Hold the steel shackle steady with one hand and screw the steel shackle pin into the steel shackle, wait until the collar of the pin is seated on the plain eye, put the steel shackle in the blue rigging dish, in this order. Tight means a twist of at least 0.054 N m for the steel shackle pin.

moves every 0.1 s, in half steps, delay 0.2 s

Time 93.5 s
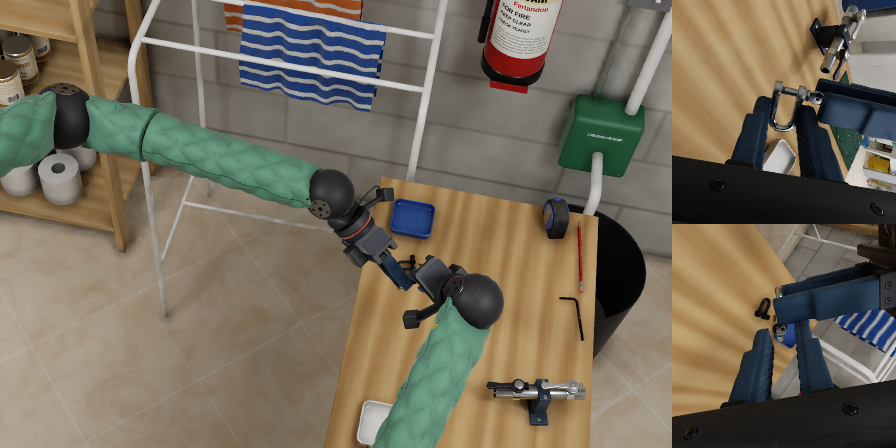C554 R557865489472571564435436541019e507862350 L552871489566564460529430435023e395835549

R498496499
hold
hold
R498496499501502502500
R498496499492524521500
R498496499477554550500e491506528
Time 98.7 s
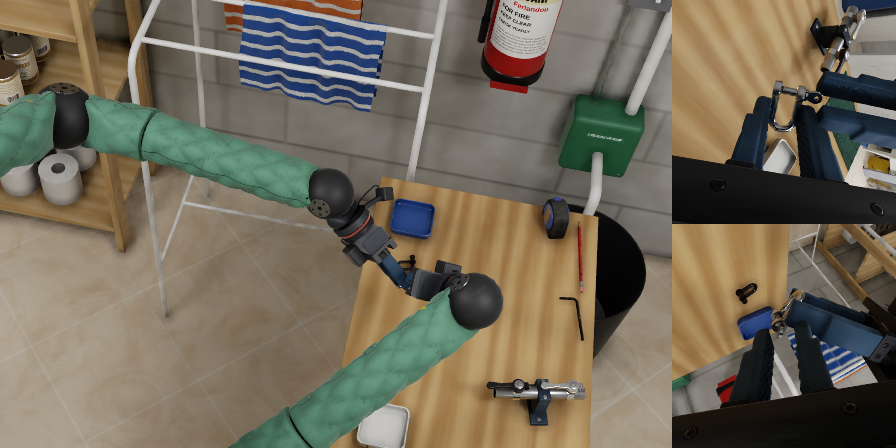C554 R556865489471571565406465497019e473880396 L552871489566564460529429435022e395835549

R498496499531426435500
R499496498531426435500e537486462
R499496496531426433500
R498496499531428435500
R499496498531428435500e531482472
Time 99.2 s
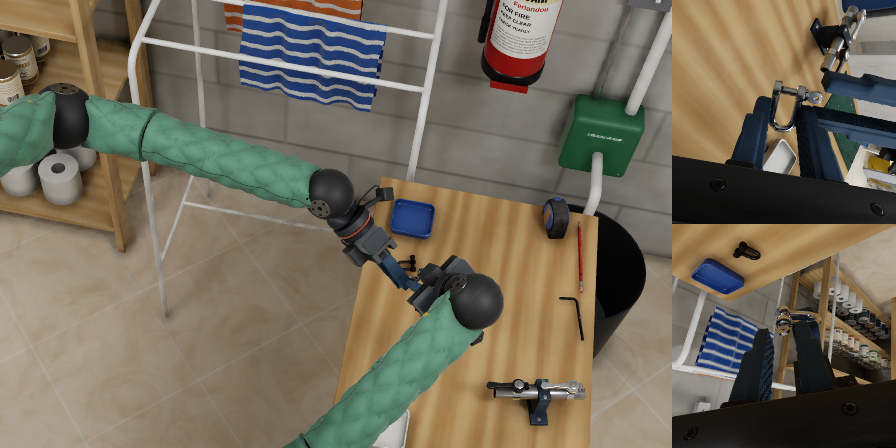C554 R556865489471571564438537431019e482880382 L552871489566564460529430435022e395835549

R499496498529428435500
R498496499529428435500
R498496499531428435500e529482477
R499496496531426433500
R498496499528434440500
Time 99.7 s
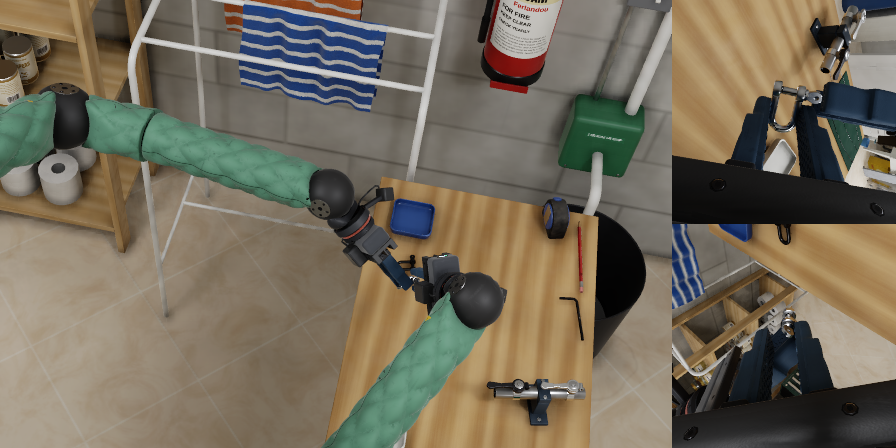C554 R556865489471571564525570433019e490877371 L552871489566564460529430435022e395835549

R499496498517462464500
R498496499505488490500
hold
R498496499500500500500
Re499496517
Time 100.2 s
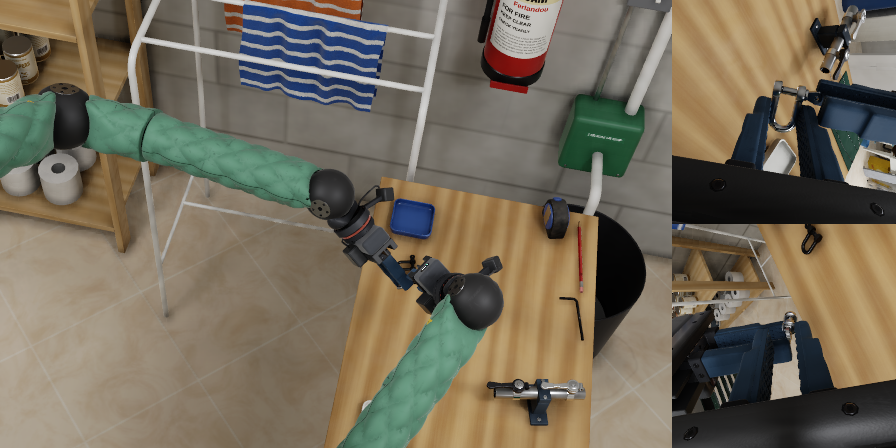C554 R556865489471571564569562463019e495874365 L552871489566564460529430435022e395835549

R499498498
R500498500
hold
hold
R498498499
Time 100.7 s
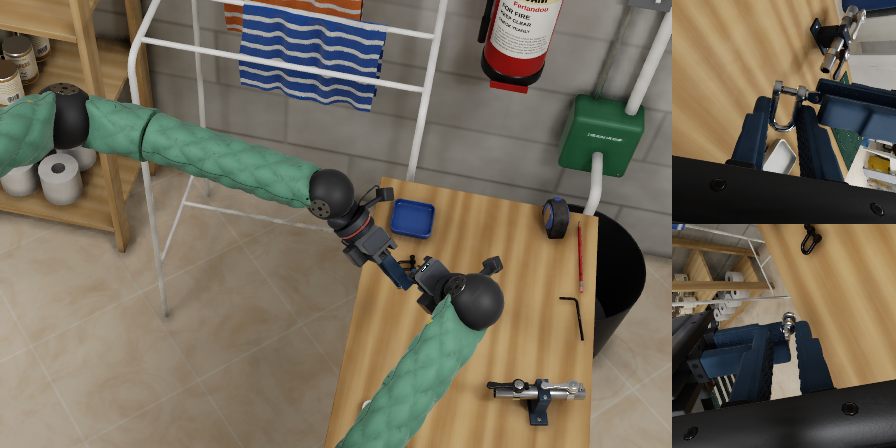C554 R557865489471571564569562463019e494874366 L552871489566564460529430435022e395835549

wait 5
R499496498
hold
hold
R498496499500500500481
hold
hold
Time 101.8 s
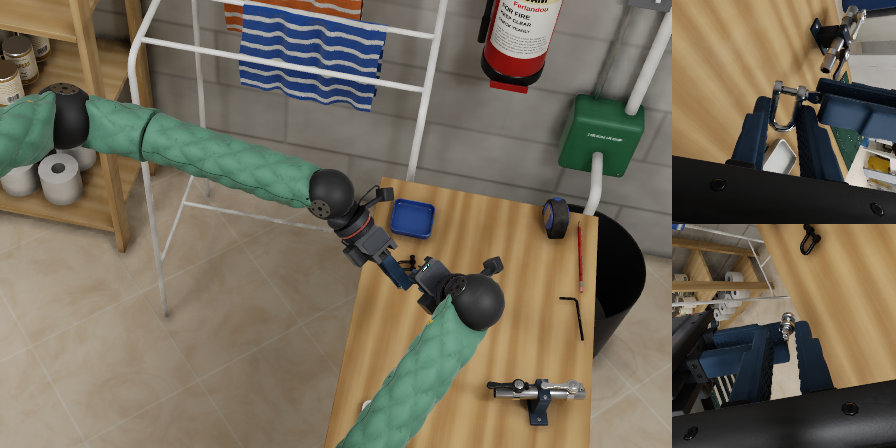C554 R557865489471571564569562463019e494874366 L552871489566564460529430435022e395835549

hold
hold
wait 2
R496496499494518516500
R496496499483546540500
R496496499475562557500e484504540
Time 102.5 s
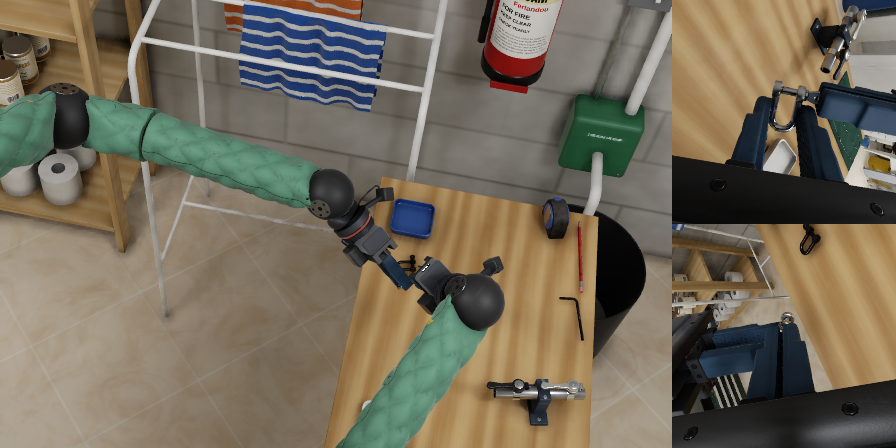C554 R557865488471571564569562462002e494874366 L552871489566564460529430435022e395835549

R496498501472566562500
R496498501472566562500
R498498501472568562500e480504545
R498496499474568562500
R496496499474566560500
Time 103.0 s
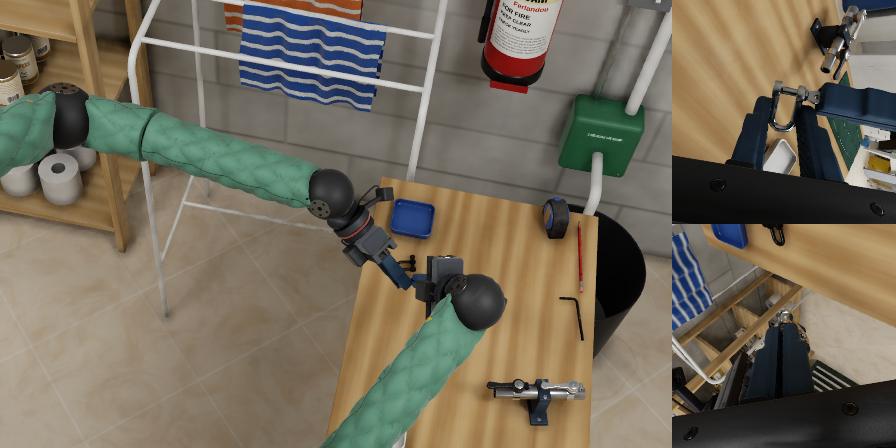C554 R557865489471571564502568426002e489877372 L552871489566564460529430435022e395835549

R496496499472566562500e479500550
R498496501472566562500
R498498501472568562500
R498498499474566560500e475496551
R496498499480550545500
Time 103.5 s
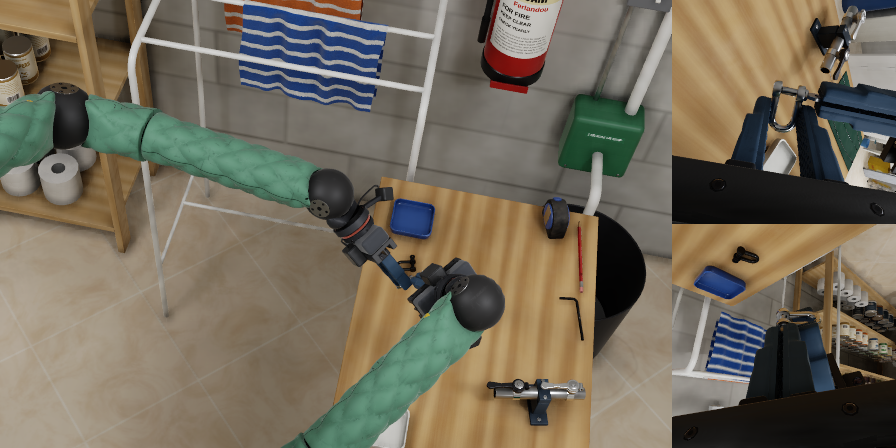C554 R557865489471571564425525438002e482880383 L552871489566564460529430435022e395835549

R496496501492522521500
hold
R498496499
hold
R498496499499502502500
R498496499496508507500e514492498
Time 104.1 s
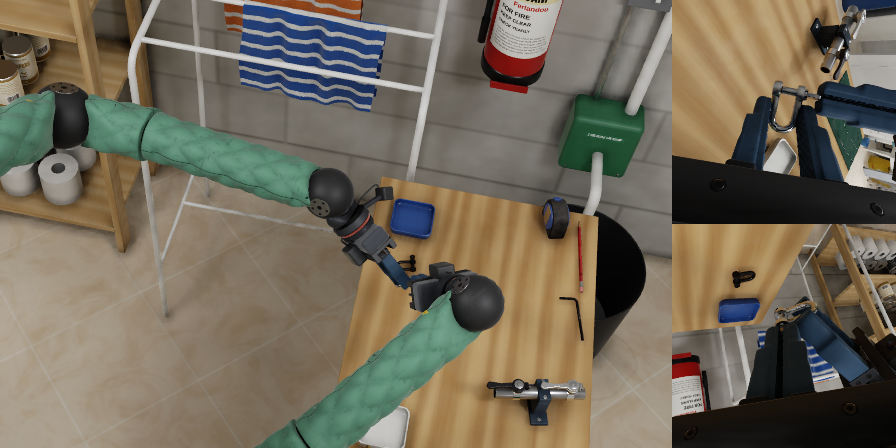C554 R557865489471570565406490468002e477881390 L552871489565564460529430435022e395835549

R498496499498508507500
hold
hold
R496496499499502504500e515490496
R498496499498506507500e518488491
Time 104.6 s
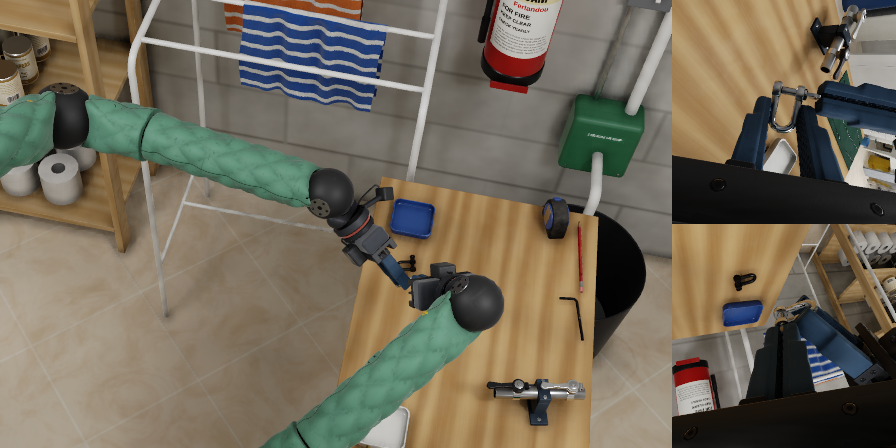C554 R557865489471571565405486473002e477881389 L552871489565564460529430435022e395835549

R498496499497506505500
hold
hold
R498496499499502504500e514492498
R498496499500504506500e517490493
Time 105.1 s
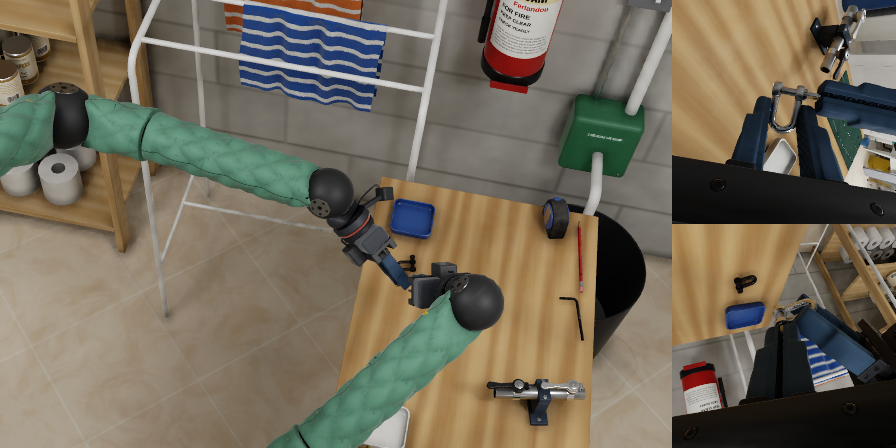C554 R557865489471571565404483477002e479880387 L552871489565564460529430435022e395835549

R498496499499504504500
hold
hold
R498496499499502504500
R498496499498506507500
